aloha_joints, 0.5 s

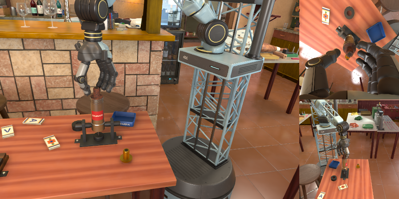R joints 27 44 46 96 -38 56 -161, 757 53 244, 0 0 -100, -97 -23 0, 52, tips 0 -39 176, 30 36 178, 0 36 178, -30 35 178. Torso joints 554. Camera 1057 771 570, -55 -71 -43, -80 59 6
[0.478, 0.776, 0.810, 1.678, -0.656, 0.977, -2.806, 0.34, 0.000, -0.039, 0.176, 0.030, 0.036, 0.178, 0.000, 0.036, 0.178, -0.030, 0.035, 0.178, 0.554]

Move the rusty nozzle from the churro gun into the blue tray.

[0.476, 0.780, 0.806, 1.679, -0.659, 0.971, -2.804, 0.17, 0.000, -0.024, 0.175, 0.030, 0.022, 0.178, 0.000, 0.023, 0.178, -0.030, 0.021, 0.178, 0.554]
